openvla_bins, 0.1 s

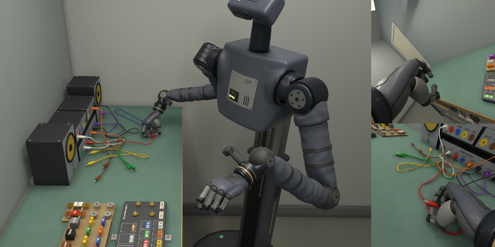R -168 73 1794, 14 98 12, -91 18 -37, 6, tips 18 31 107, 18 61 108, 7 43 74, -10 40 66, -22 39 60. L 52 242 944, -46 88 7, 61 26 75, 9, tips 18 -30 106, 18 -65 108, 7 -43 74, -10 -40 66, -21 -39 59. Base. Camera 929, 2 -88 -48

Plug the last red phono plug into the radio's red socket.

128 128 128 128 128 128 4 128 128 128 127 129 128 128 128 128 128 128 128 128 128 128 128 128 128 128 128 128 25 128 128 128 128 128 128 128 128 128 128 128 128 128 128 128 128 128 128
